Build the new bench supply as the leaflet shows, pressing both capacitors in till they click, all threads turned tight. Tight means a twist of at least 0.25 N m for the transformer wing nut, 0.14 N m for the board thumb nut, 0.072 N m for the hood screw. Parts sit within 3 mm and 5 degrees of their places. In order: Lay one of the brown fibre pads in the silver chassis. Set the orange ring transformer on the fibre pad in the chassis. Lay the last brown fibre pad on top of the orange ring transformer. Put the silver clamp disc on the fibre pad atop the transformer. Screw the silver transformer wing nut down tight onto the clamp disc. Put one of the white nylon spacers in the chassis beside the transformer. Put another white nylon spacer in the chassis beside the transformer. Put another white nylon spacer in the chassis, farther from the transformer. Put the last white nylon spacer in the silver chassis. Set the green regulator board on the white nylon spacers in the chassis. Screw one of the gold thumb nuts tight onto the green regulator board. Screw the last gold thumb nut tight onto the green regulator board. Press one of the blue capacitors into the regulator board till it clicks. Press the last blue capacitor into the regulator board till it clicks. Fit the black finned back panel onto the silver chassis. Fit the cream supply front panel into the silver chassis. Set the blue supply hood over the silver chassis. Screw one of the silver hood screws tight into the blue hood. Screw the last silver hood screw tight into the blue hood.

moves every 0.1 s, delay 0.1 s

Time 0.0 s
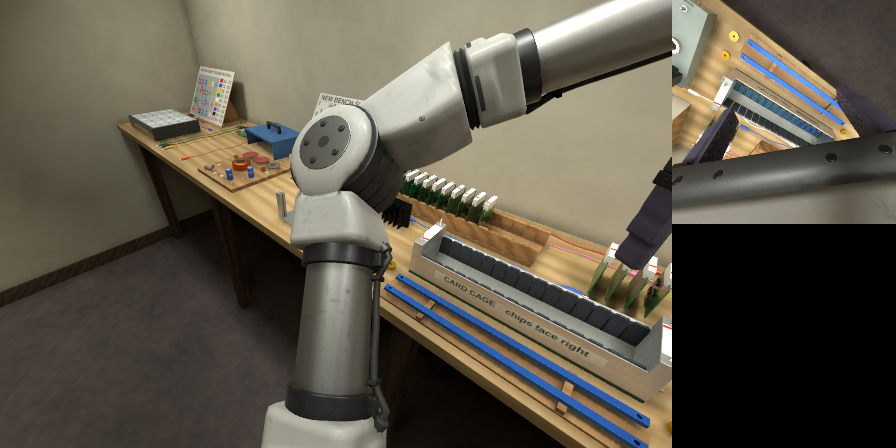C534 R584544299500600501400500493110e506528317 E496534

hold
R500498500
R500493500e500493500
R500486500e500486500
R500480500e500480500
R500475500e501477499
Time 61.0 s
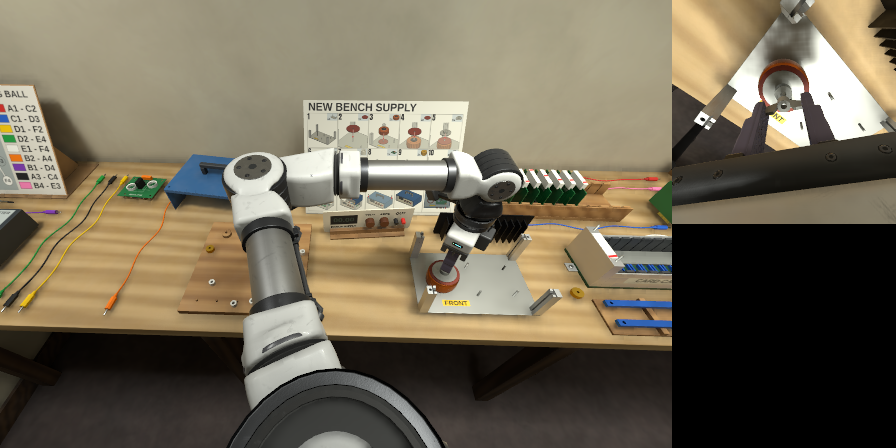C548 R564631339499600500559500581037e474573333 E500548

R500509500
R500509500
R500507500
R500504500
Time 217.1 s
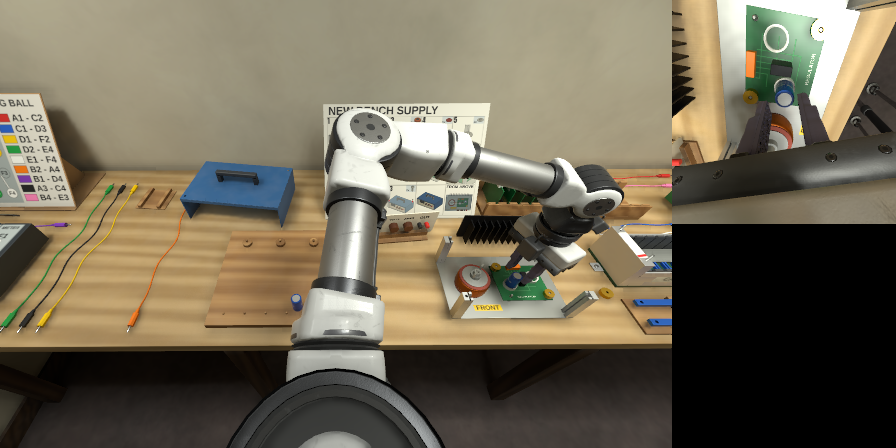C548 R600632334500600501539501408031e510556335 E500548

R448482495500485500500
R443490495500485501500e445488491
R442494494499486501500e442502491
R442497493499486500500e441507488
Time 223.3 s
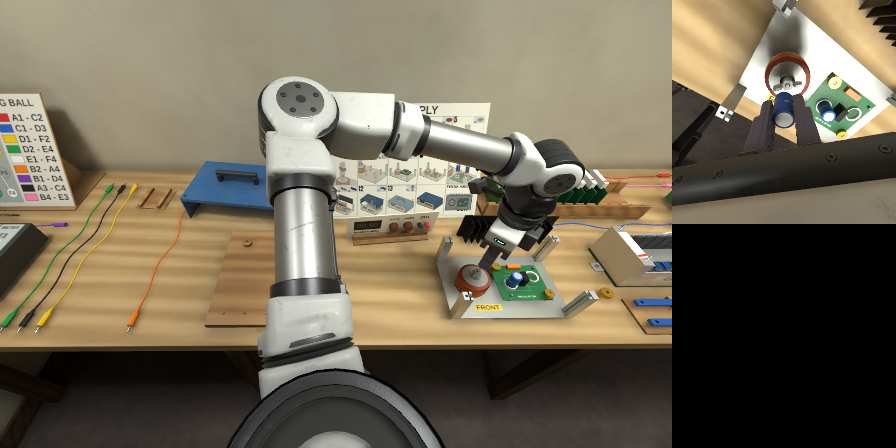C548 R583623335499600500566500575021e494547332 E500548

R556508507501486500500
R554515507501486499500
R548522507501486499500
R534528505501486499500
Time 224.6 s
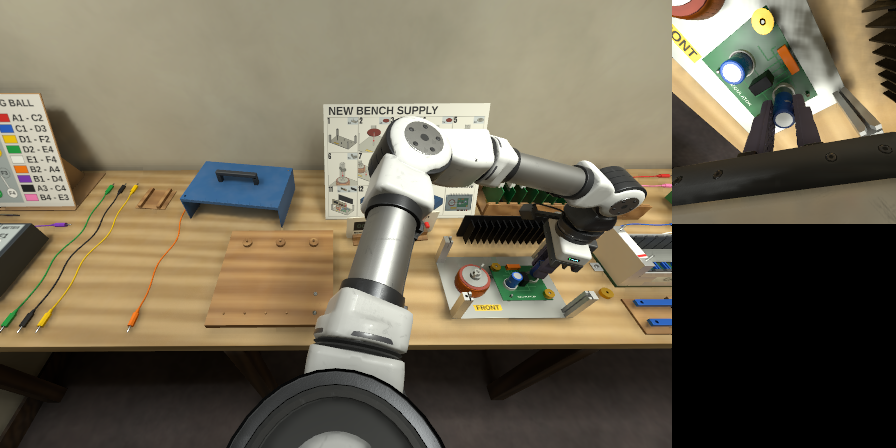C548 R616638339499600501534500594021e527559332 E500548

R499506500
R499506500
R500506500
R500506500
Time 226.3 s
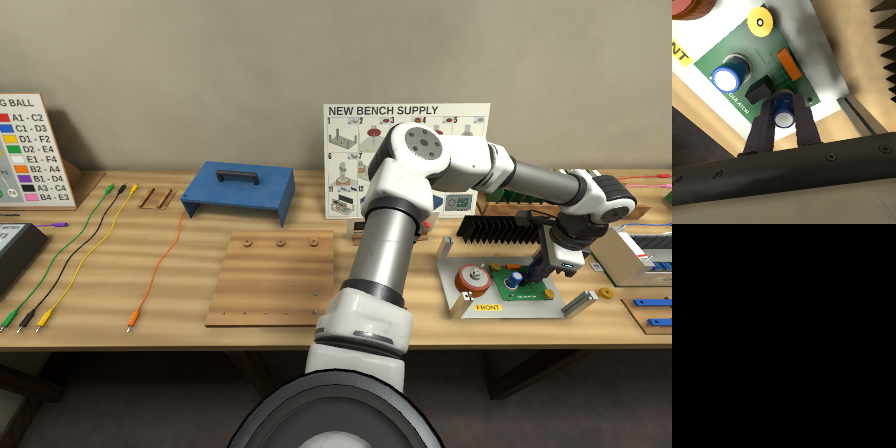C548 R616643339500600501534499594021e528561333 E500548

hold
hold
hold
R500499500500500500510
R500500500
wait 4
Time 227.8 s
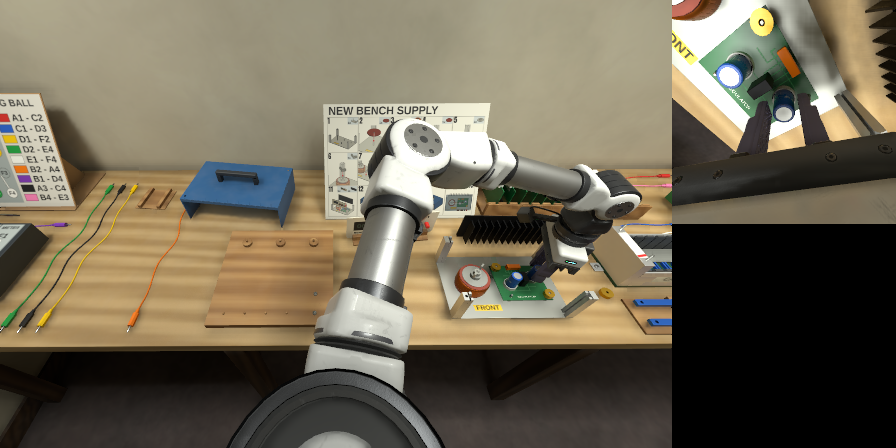C548 R616638339500600501534499594031e527559332 E500548

R499475518500496500500
R498476535500491500529
R496481547500488500500
R496484550500488500500
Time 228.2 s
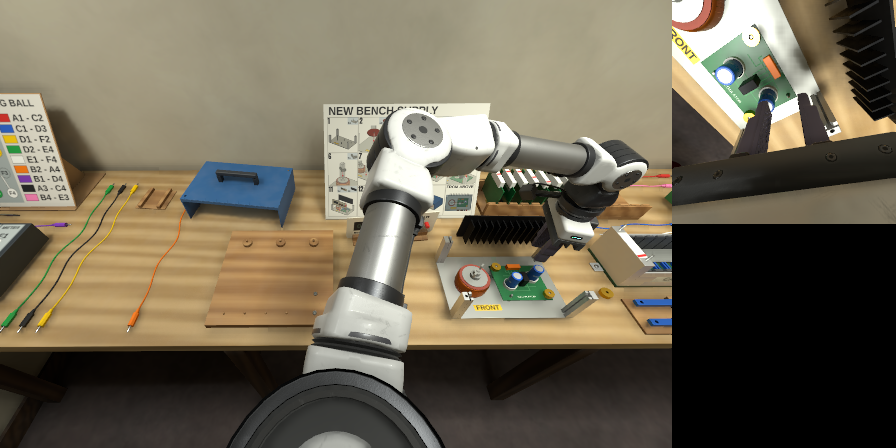C548 R615629348500600501526499596031e527556332 E500548

R496487551500489500500
R497490549500489500500
R497497542501489500500
R497504532501489500500
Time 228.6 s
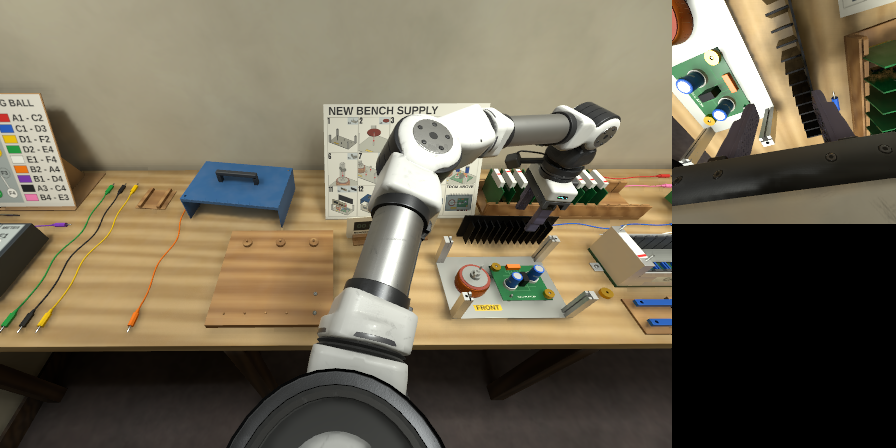C548 R614624368500600500510500599060e530558331 E500548

R498507518501493500500
R500507507
R501504501
hold
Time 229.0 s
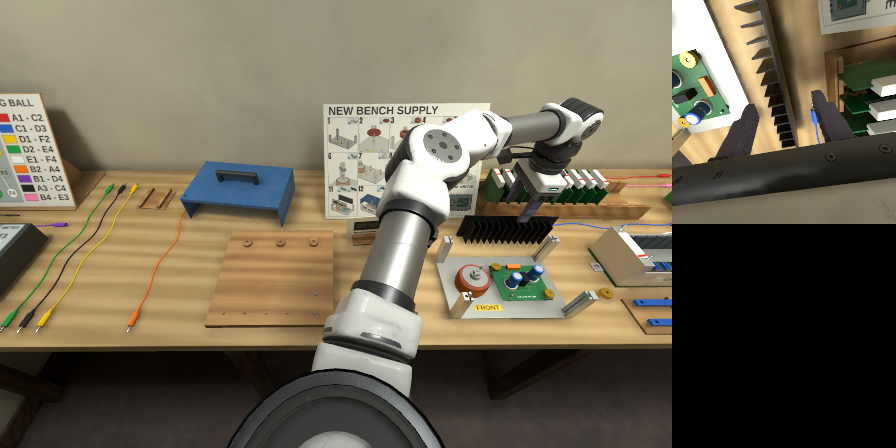C548 R613627374500600501502499600060e534561331 E500548

hold
R500504500500500500460
R500507500500500500460
R500512500500500500460
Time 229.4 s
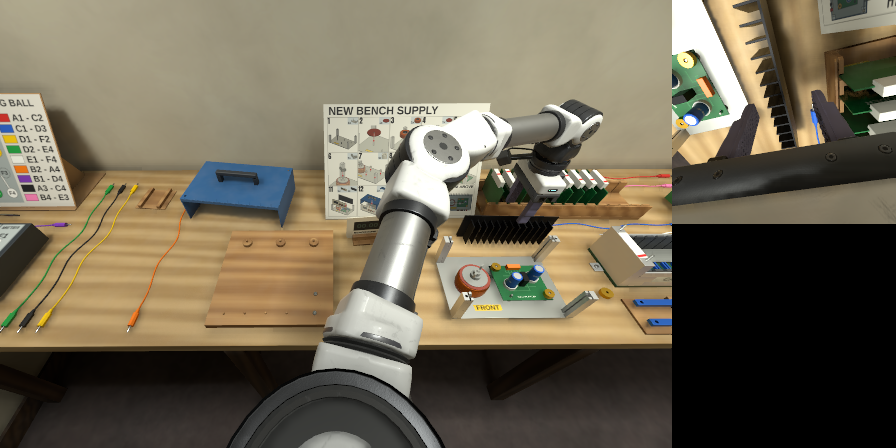C548 R613628374500600501502499600060e534561331 E500548

R500515500
R499515500500500500470
R500511500
R500505500
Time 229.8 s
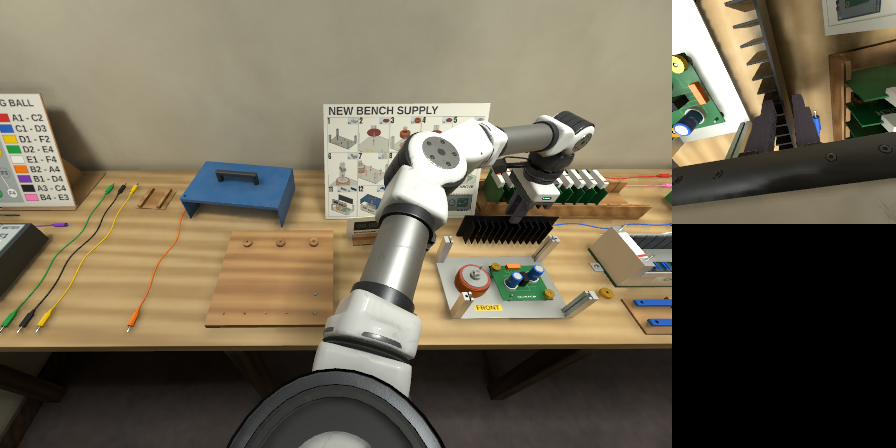C548 R613633374500600501503499600020e534564331 E500548

hold
hold
R500500501500500500484
hold
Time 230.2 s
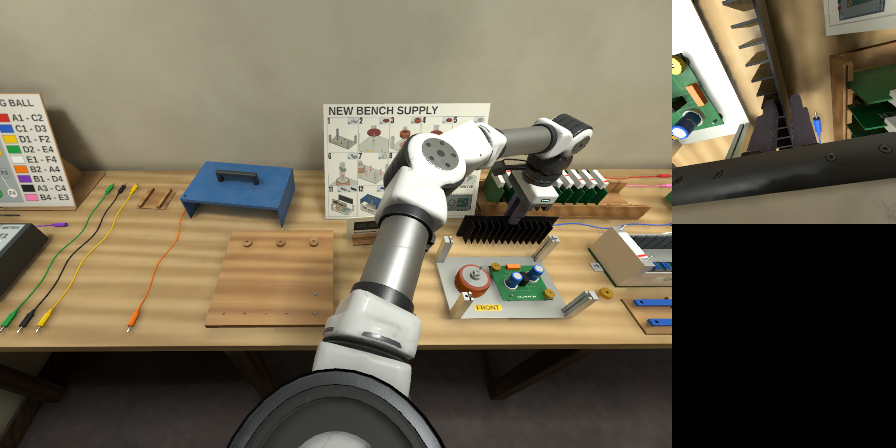C548 R613634374500600501503499600009e534564331 E500548

R500500500
hold
hold
hold
R500492500
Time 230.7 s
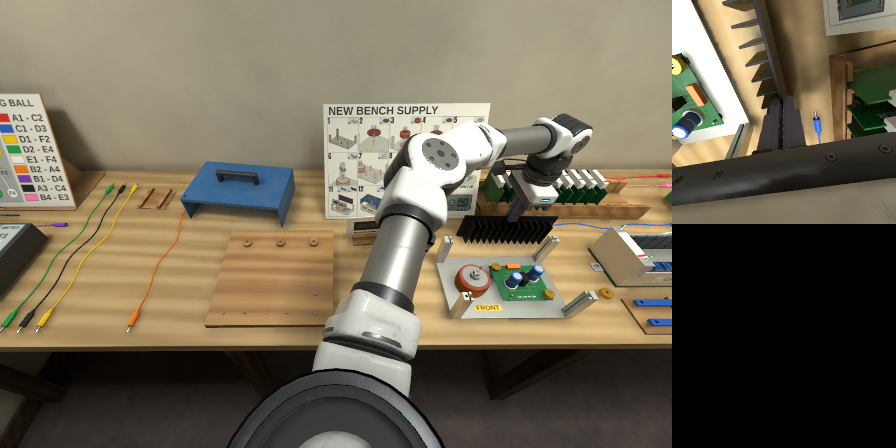C548 R613634374500600501503499600002e534564331 E500548

R500482500
R500469500
R500463500500501500500
R500468500500508500500
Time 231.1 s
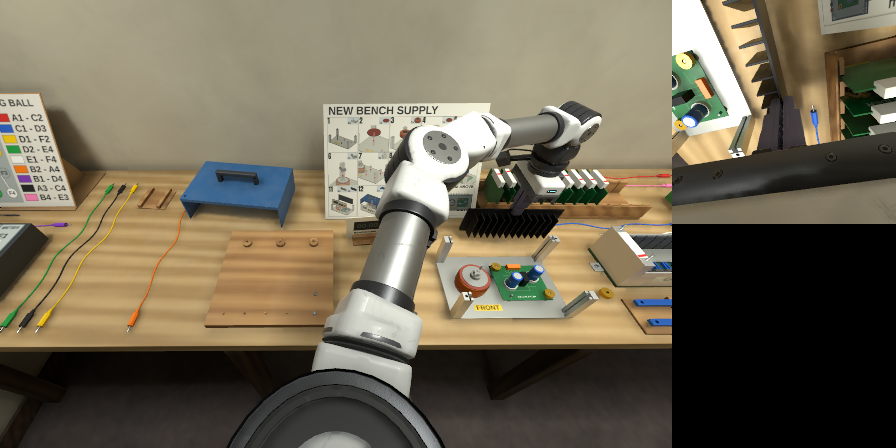C548 R613626374500600501503499600002e533561331 E500548

R500478500500515500500
R500483499500519500500
R500483500500520500500
R499482499500520500500
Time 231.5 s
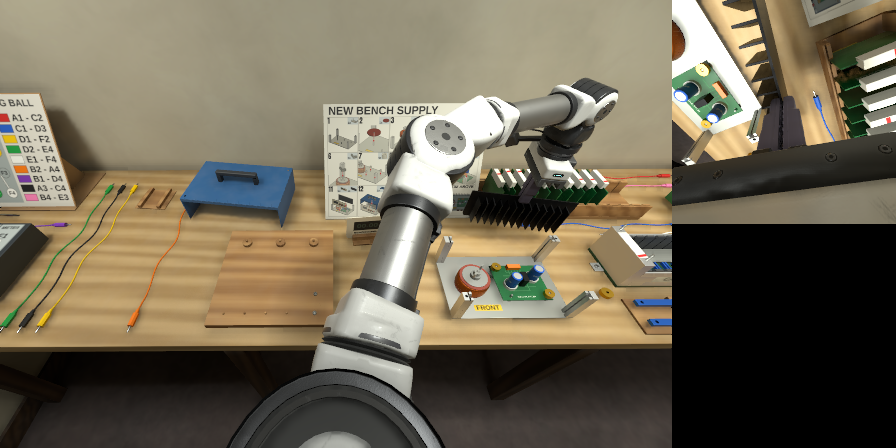C548 R613617374500600501523499597002e533557330 E500548

R499483499500520500500
R499483498500520501500
R498483498500520500500
R498482497500520500500
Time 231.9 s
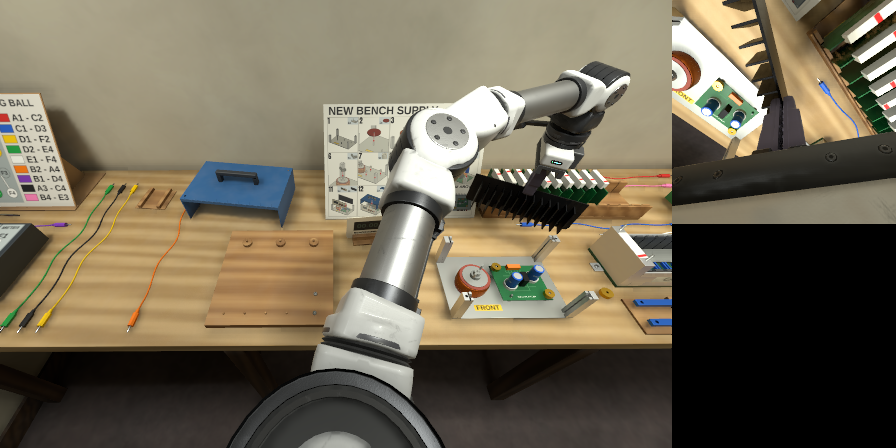C548 R613609373500600501552499585002e533554329 E500548

R498482497500520500500
R498483497500520500500
R498484497500520500500
R497483496500519500500
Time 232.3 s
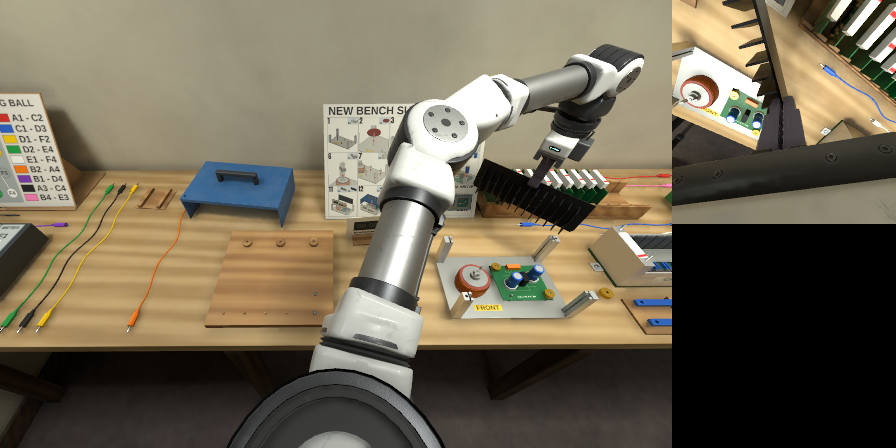C548 R612603372500600501574499567002e532551329 E500548

R497483495500520500500
R496483495500520500500
R496484495500520500500
R495484494500520500500
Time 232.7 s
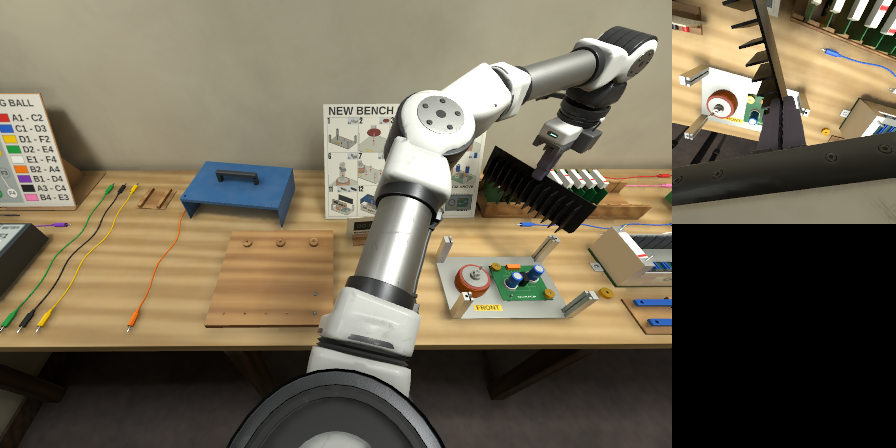C548 R611597371500600501588500547002e531549329 E500548

R495485494500520501500
R495485493499520501500
R495485492499520500500
R493486491500520500500
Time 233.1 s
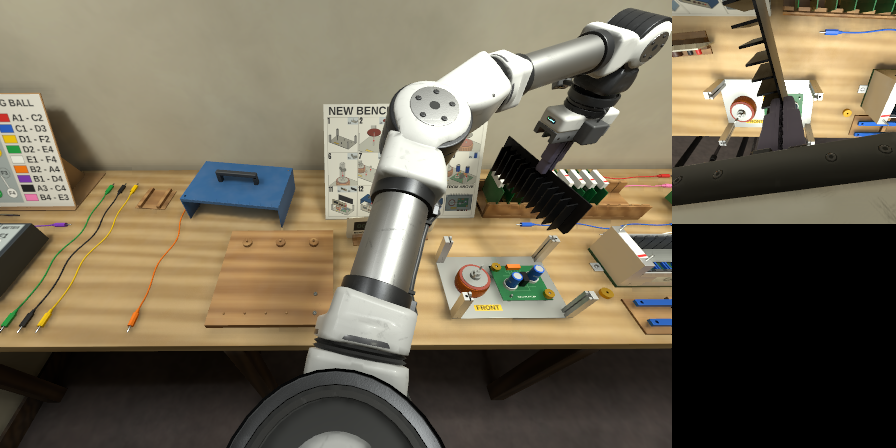C548 R609591368499600501598501520002e529546328 E500548

R492486491500519500500
R492487490500520500500
R493489489500520500500
R492492488500520500500
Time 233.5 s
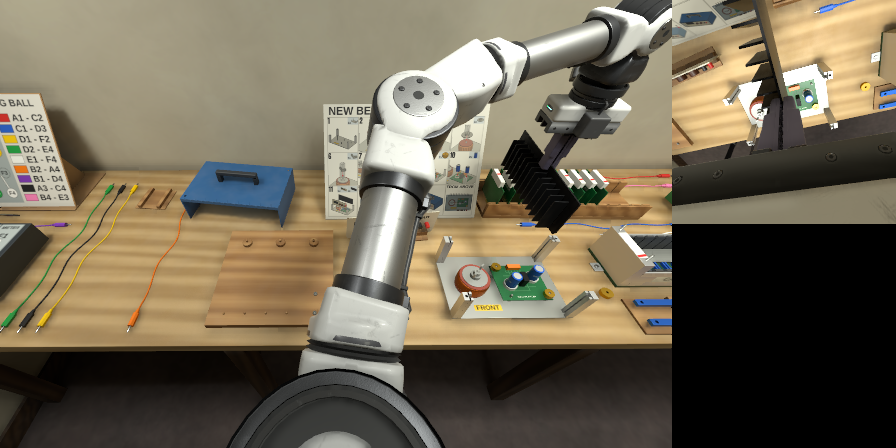C548 R606586364499600501600501492002e524543329 E500548

R491494487500520500500
R490498488500520500500
R490502488500520500500
R491507489499519500500
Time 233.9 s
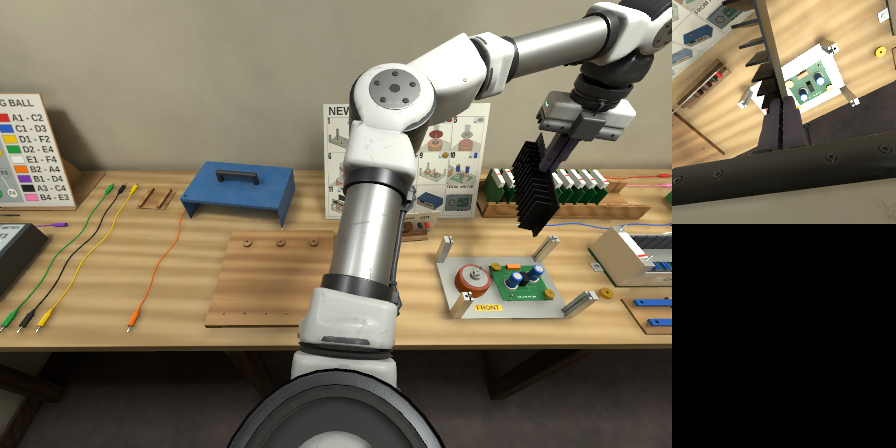C548 R602585359500600501593501464002e518542329 E500548

R493511490499519500500
R495513492500520500500
R496514494500520500500
R496515495500520500500
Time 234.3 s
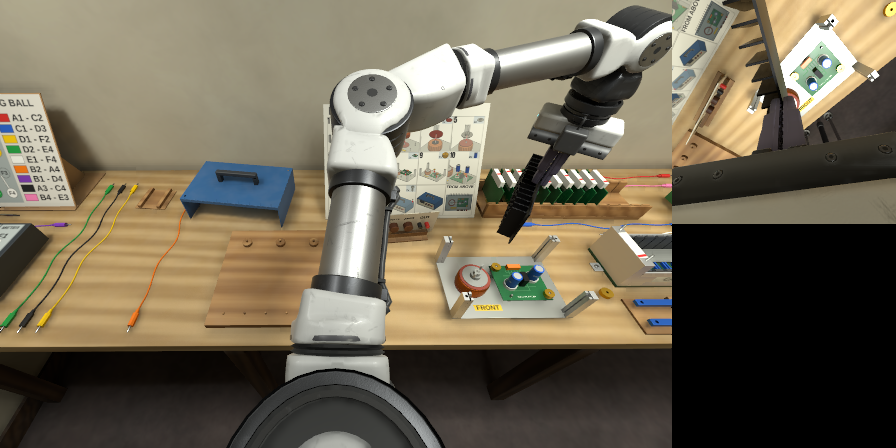C548 R599590355500600501578501437002e512545331 E500548

R497515496500520500500
R498516497500520500500
R498515498500520501500
R498515498500520501500
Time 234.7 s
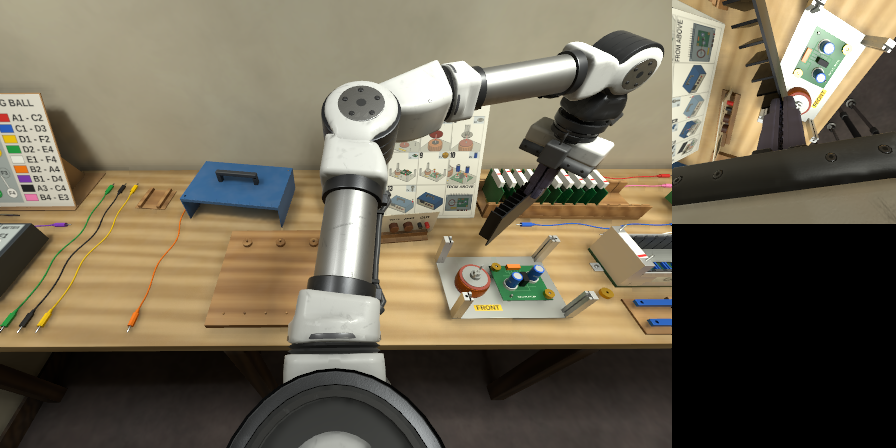C548 R598596354500600501560501420002e510548333 E500548

R499515498500520500500
R499513499500520500500
R499512500500519500500
R500511499500519500500
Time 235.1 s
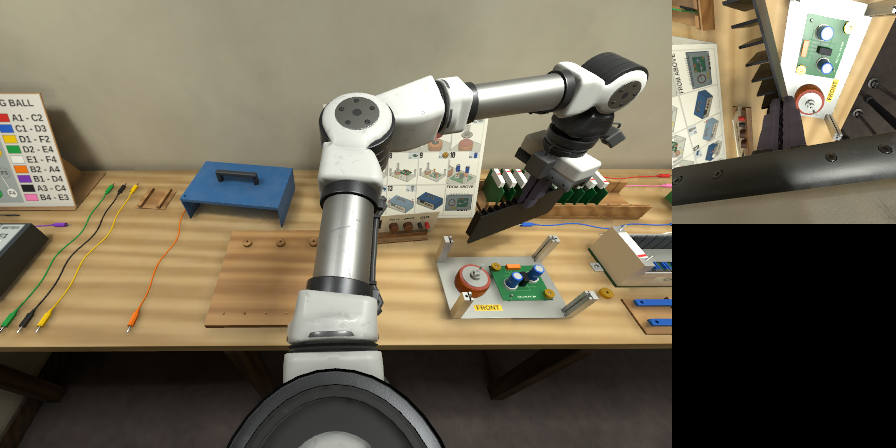C548 R598603354499600501532501405002e509553334 E500548

R500510500500520500500
R500508500500520500500
R500507500500519500500
R500506500500512500500
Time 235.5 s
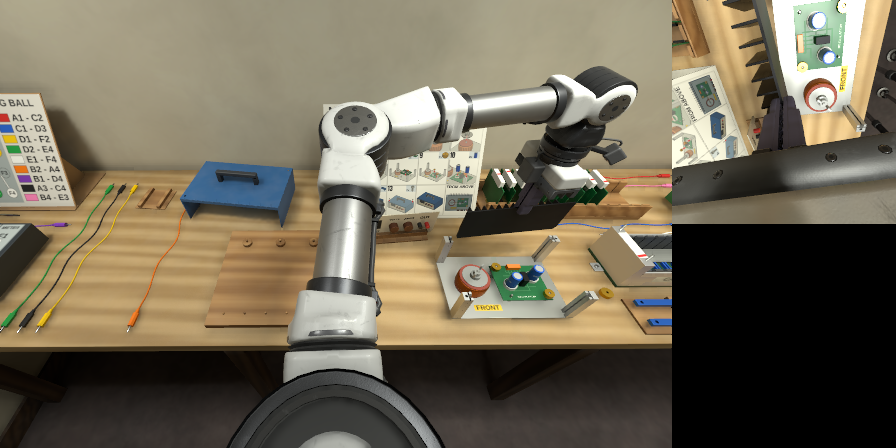C548 R598606354499600501508501400002e509555335 E500548

R500506500
R500504500
hold
hold
